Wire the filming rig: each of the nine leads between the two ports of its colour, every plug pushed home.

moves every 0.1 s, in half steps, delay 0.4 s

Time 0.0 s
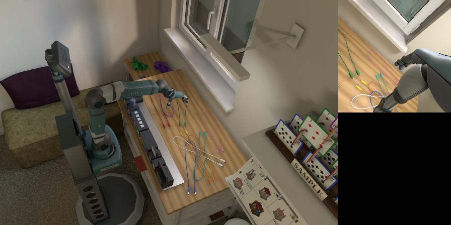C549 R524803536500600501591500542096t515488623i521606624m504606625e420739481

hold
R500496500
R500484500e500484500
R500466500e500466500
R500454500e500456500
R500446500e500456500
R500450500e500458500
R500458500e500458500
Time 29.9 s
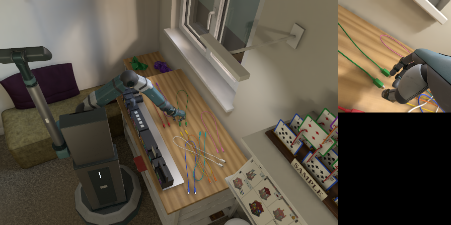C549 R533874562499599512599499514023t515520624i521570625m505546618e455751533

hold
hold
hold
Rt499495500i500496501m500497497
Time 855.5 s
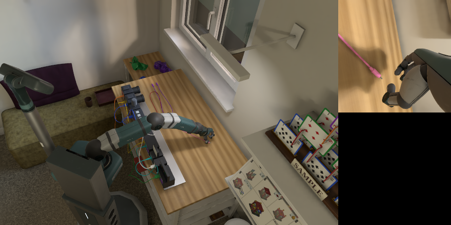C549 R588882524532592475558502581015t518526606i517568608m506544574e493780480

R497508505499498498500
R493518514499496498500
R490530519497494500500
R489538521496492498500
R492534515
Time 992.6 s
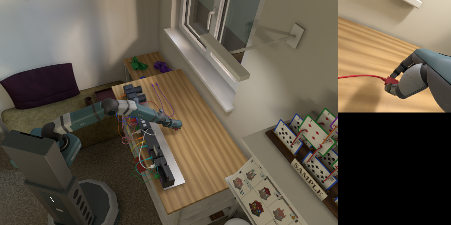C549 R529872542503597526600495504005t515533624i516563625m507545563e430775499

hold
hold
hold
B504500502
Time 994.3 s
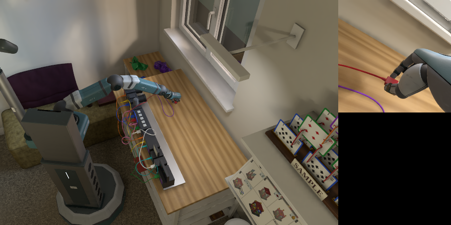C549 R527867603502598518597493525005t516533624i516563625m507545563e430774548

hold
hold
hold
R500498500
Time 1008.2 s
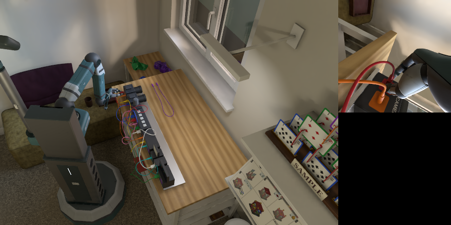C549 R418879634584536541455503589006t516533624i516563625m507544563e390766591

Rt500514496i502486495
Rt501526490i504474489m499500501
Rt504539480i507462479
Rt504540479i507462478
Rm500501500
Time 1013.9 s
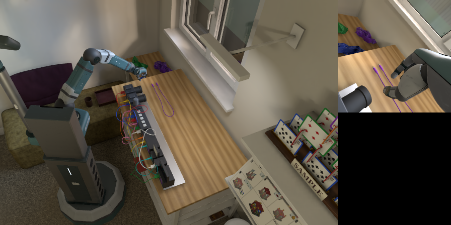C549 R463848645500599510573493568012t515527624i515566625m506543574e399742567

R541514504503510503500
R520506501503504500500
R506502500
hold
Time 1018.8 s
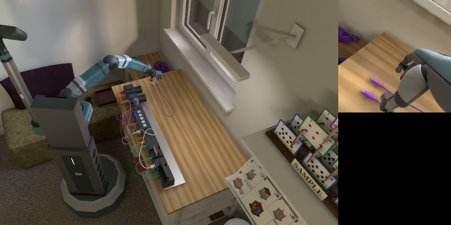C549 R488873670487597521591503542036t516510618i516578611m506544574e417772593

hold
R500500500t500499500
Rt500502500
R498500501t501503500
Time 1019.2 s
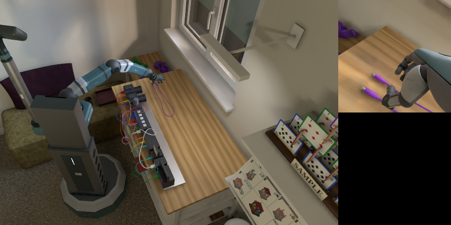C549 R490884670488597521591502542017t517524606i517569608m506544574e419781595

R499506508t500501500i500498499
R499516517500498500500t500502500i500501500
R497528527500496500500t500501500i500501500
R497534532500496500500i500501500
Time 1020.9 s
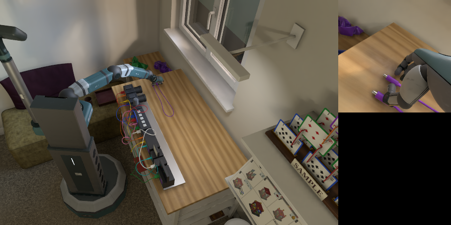C549 R489894677487597520590503544014t517527606i517567607m506544574e419796598

Rt500498500
Rt500496500i500495500
Ri500495500
Ri500495500
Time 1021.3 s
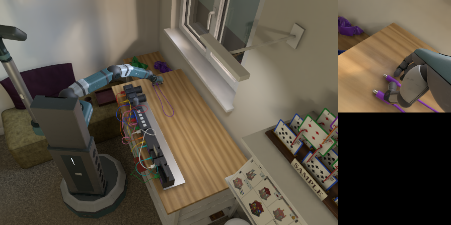C549 R489893677487597520590503544007t517531606i518562608m506544574e419796598

Ri500495500
Rt500502500i500499499
Rt501504499i501498498m500500498
Rt501506499i501497498m500500497
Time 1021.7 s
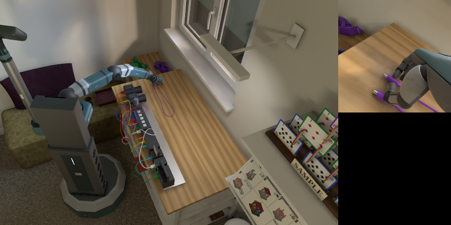C549 R489894677487597520590503544006t517529606i519556608m506544574e419796598

Rm500500497
Rm500500497
Rm500500497
R499506498503504500500m500500497
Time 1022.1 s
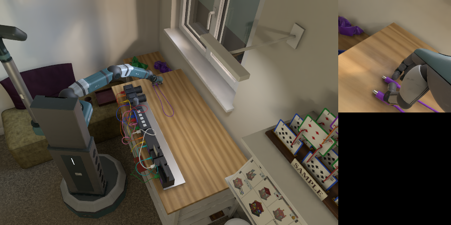C549 R489894677487597520590503544004t517530605i519553607m506544574e419796598

R499508498508510501500m500500497
R500508497517518504500
R499510496524526506500m500500497
R499510496531530508500
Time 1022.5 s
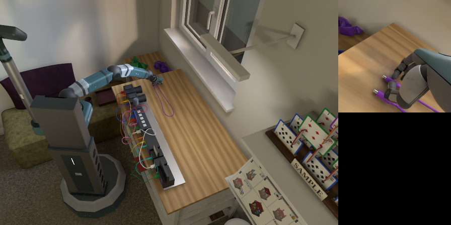C549 R489894677487597521590502544002t518532606i519554608m506544570e419796598

R498512494534530508500t499501499m500500497
R498512494529526506500
R498512494524520506500
R499506496515512502500i501494496m500501499
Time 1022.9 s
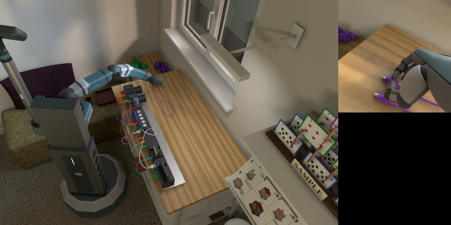C549 R489894677488594531593500536001t518533606i519554608m506544567e419793597

R500504497508506501500i500495497
hold
R499502498500500500500
R499502498
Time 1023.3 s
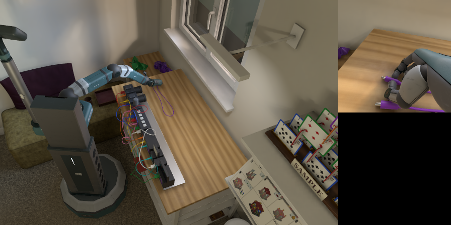C549 R489894678491585552599500516001t518533606i519554608m506544564e419792597

hold
hold
hold
hold
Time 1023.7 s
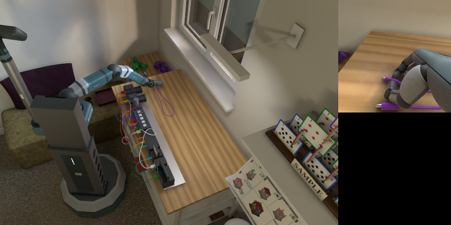C549 R489894677493582557599500512002t518533606i519554608m506545563e419792597

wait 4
Rt499504498i502492496
Rt500508496i503489493m500500501
Rt499509495i502488492
Rm500501500
Rm500500499
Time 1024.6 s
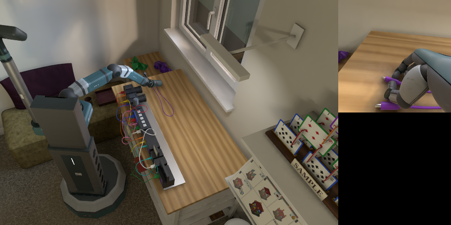C549 R489894677493582557599500512002t518533606i519554608m506545563e419792597

Rt500508495
hold
hold
hold
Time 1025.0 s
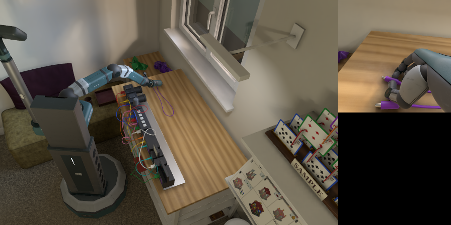C549 R489894677493582557599500512001t518534606i519554608m506545564e419792597

hold
R500496500
R500486500
R503470497501502502500t500506496i501489493
R509456489504506502500t499502497i500492494
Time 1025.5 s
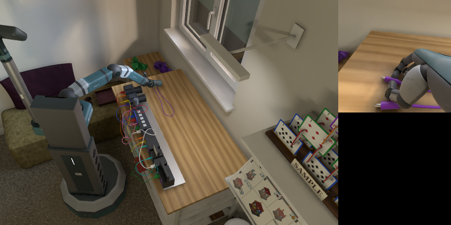C549 R489894677493582557599500512001t518534607i520554608m506545563e419792597

R525446470508514503500t499501498i500493496
R540440449512520505500i501493495
R553442424515526505500
R558450406515530505500
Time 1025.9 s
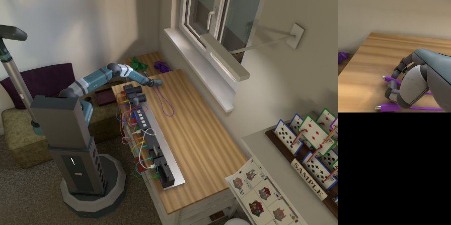C549 R489892677493582557599500512001t518534607i520554608m506545563e419789597

R562458395512528505500
R562464389510526502500t500503498i502493495
R561468385508526501500t499502498i501494496
R560470386507526502500t499503498i501493495
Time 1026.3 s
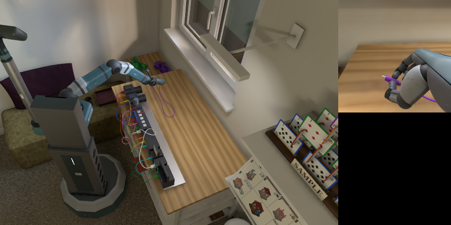C549 R496880669498577563600502500001t518533606i519554608m507545563e421778591

R560470389507524502500t499504497i501491494
R555472399507522502500t500503498i502492495
R542480420506518500500t499501498i501493496
R528488446503512500500
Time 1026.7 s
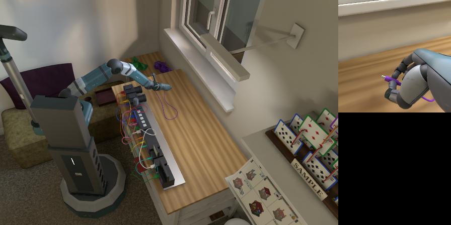C549 R511870644512571570597506478001t518533606i519554608m507545563e426769580

R516494473
R505496490500502500500
hold
R502500499
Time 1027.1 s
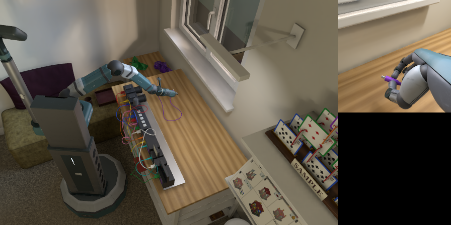C549 R522865625522567571593509463001t518533607i520554608m507545563e429764570

B499500500
B492500500
B479500500
B464500500
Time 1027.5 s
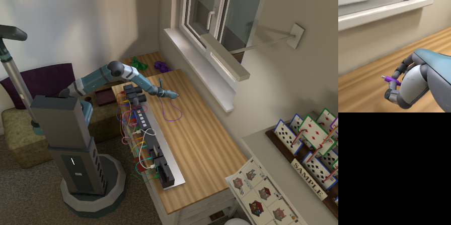C549 R524864620524567570591509460002t518532606i519553608m507545563e429764569

B452500499
B444500499
B442500499
B443500500
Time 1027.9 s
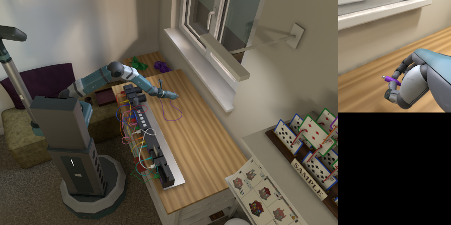C549 R524864618524567570591509460002t518532606i519553608m507545563e429764565

B450500500
B460500500
B473500500
B488500500
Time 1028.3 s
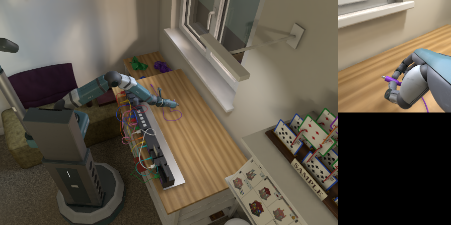C549 R523864593524567570591509460002t518532606i519553608m507545563e428764542

hold
hold
hold
hold
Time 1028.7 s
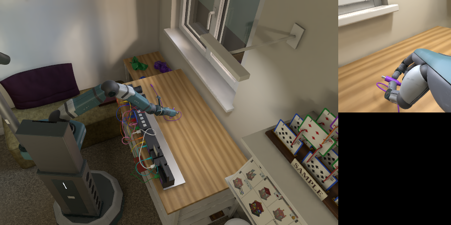C549 R522864575524567570591509460002t518532606i519553608m507545563e428764524

hold
hold
hold
hold
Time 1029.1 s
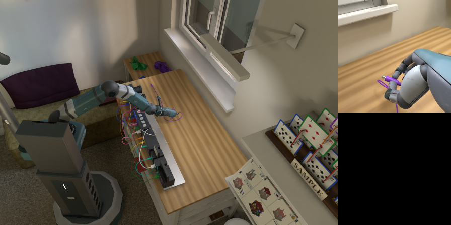C549 R523864575524567570591509460002t518532606i519553608m507545563e428764524

R498496483501504502500
R497490460503508503500
R495482427502514506500
R494478402504518507500
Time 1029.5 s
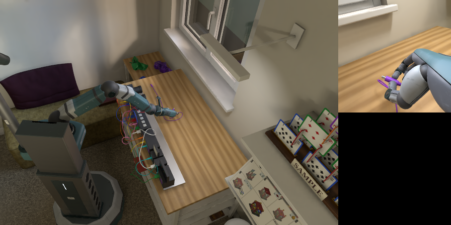C549 R523864575524567570591509460002t518532606i519553608m507545563e428764524

R492472388504522507500
R486472382505524509500t499503498i502493495
R473472385506524510500t499505498i502491494
R456472392506524510500t499506497i502490493
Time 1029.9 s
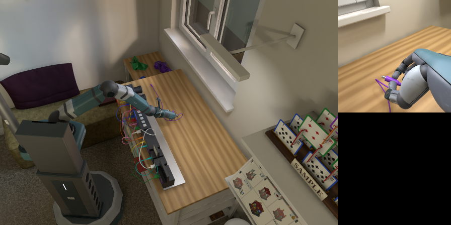C549 R522862566527566570588512455002t518532606i519553608m507545563e427760520

R432472405508522512500t499507496
R415472415508522512500t500508495i502488492
R405472419509522513500i502488491
R403476423509522513500
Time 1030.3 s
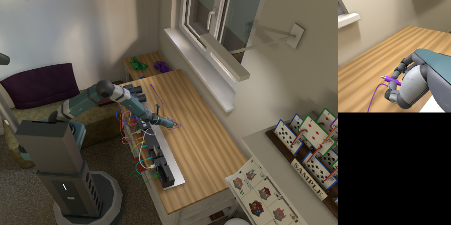C549 R519856542535565567578519441001t517533606i520553608m507545563e424749509

R408486429509522513500
R415496436508520515500
R420506442506518516500
R424516450505518517500
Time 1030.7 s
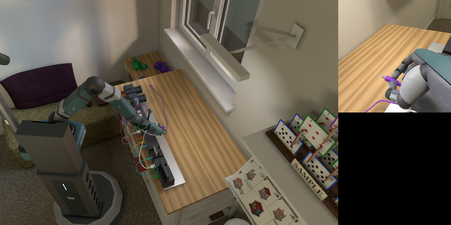C549 R502850522541564565565529430001t517534607i519554608m507545563e413736501

R429524453504516520500
R436528455502514520500
R449536460502512520500
R460544466500508521500t499506496
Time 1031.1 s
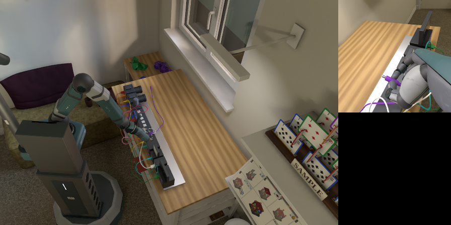C549 R483848508544565562550539423000t517534607i519554608m507545563e403727495

R473550473499504523500t499502497i502492494
R482550476499502520500t499501498i502493495
R487538482499500514500
R489524488498500510500
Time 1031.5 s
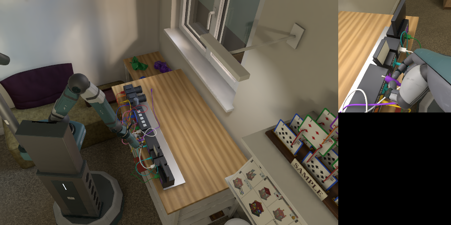C549 R471853500542568559537547420000t517534607i519554608m507545563e400725492

R496512493
R499504496
hold
hold
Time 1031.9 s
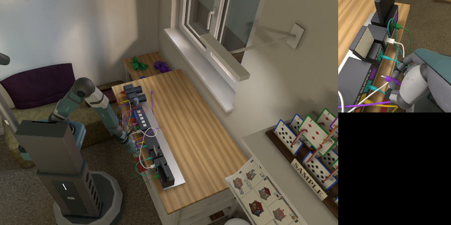C549 R465864495534574558527551419001t517533606i520553608m507545563e406729489

R508506503500498506500
R519512507498494510500
R531520510498492513500
R532524512499492514500
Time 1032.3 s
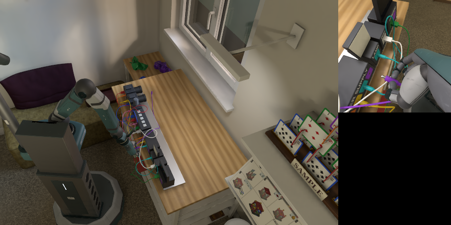C549 R464866493531575558526552418001t517533606i521553608m507545563e407730489

R528526510499494514500
R521526506499494511500
R514528504499494511500
R508528503499496508500
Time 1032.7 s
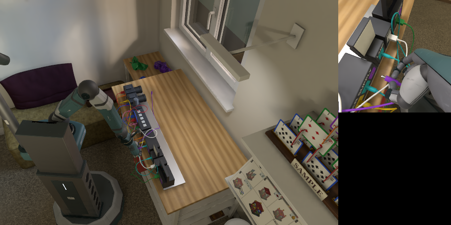C549 R468870495523578558526553419001t517533606i521553608m507545563e410733489

R507526502500498506500
R506522500500498503500
R503520500500500503500
R503516500
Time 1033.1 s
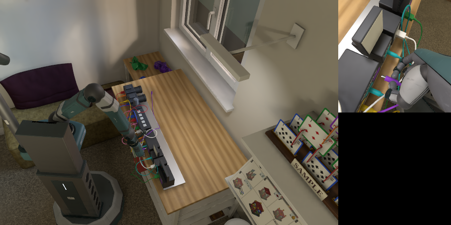C549 R472876496513580559524555420001t517533606i521553608m507545563e417738490

R501512502500500500500
R500508500
R500506500
hold
